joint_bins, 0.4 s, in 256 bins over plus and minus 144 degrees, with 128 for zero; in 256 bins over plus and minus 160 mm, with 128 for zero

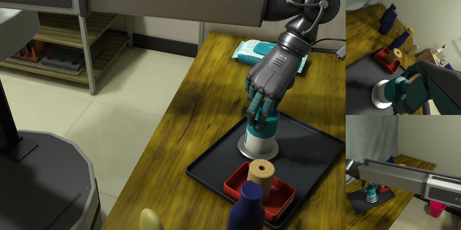R joints -22 88 313 -29 -113 115, 751 195 108, -14 3 -99, -18 -98 0, 58, tips 14 10 122, 24 83 123, 6 84 123, -8 28 64, -17 31 57. Torso joints 488. Base. Camera 908 -462 651, -38 66 -65, 87 50 0

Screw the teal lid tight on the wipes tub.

127 128 101 123 137 113 189 128 123 128 128 132 128 128 132 128 128 128 134 128 128 133 128 128 128 128
